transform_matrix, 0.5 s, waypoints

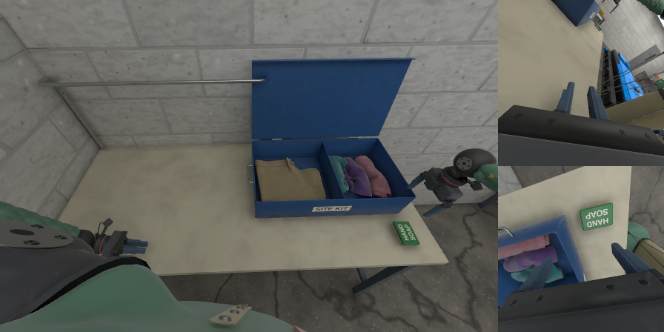R 744 -423 188, -6 17 -98, -94 -34 -1, 110. L 268 508 51, 36 -87 -33, -74 -48 47, 26. Base. Head 20 49. Camera 133 28 861, 61 23 -76, 34 -94 0
right matrix: 0.340 -0.939 -0.055 0.744 -0.924 -0.344 0.166 -0.423 -0.175 -0.006 -0.985 0.188; gripper: 0.110
left matrix: 0.571 -0.739 0.358 0.268 -0.075 -0.481 -0.874 0.508 0.818 0.472 -0.330 0.051; gripper: 0.026
base: 0.000 0.000 0.000
head: 0.351 0.851

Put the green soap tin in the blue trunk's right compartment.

right matrix: 0.378 -0.923 -0.066 0.707 -0.909 -0.384 0.160 -0.465 -0.173 0.000 -0.985 0.147
left matrix: 0.572 -0.739 0.356 0.268 -0.070 -0.476 -0.876 0.509 0.817 0.477 -0.324 0.051
base: 0.000 0.000 0.001
